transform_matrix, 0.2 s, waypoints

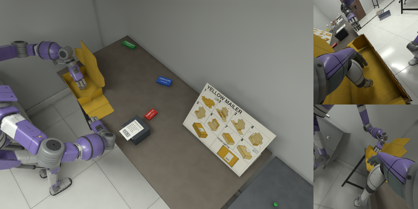R 386 -332 817, 5 40 -92, 11 91 40, 96, tips 15 -20 118, 21 114 119, 4 114 121, -12 115 117. L 481 28 833, 0 7 -100, 7 99 7, 50, tips 15 -14 124, 21 -79 125, 4 -79 125, -12 -80 122. Base. Camera 206 -1082 2026, 38 45 -81, 76 -65 0
right matrix: -0.993 0.111 0.046 0.386 0.120 0.911 0.396 -0.332 0.002 0.398 -0.917 0.817; gripper: 0.096; thumb: 0.015 -0.020 0.118; index: 0.021 0.114 0.119; middle: 0.004 0.114 0.121; ring: -0.012 0.115 0.117
left matrix: -0.998 0.069 0.002 0.481 0.069 0.995 0.072 0.028 0.003 0.072 -0.997 0.833; gripper: 0.050; thumb: 0.015 -0.014 0.124; index: 0.021 -0.079 0.125; middle: 0.004 -0.079 0.125; ring: -0.012 -0.080 0.122
base: 0.000 0.000 0.000

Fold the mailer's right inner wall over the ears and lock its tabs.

right matrix: -0.994 0.102 0.049 0.385 0.113 0.909 0.400 -0.336 -0.004 0.403 -0.915 0.811; thumb: 0.015 -0.021 0.118; middle: 0.004 0.114 0.120; ring: -0.013 0.115 0.117
left matrix: -0.998 0.069 0.001 0.482 0.069 0.995 0.072 0.031 0.004 0.072 -0.997 0.823; gripper: 0.051; middle: 0.004 -0.080 0.125
